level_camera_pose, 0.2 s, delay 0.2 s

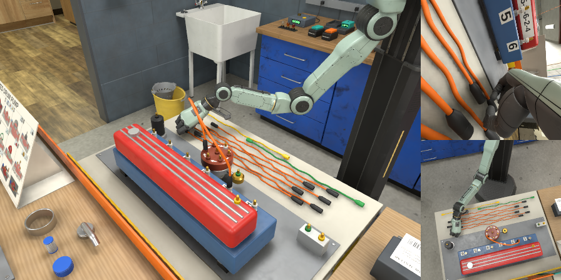R -127 815 1186, -43 83 36, -71 -7 -70, 4, tips 21 39 129, 24 72 131, 8 52 89, -14 49 79. Base. Camera 1618, 0 59 81, 100 1 0
R468704547457583536429493430004t500500500i500500500m500500500r500500500 B500500500

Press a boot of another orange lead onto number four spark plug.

R468704547457583535429493430000t504524487i505476486m500500496r500500496
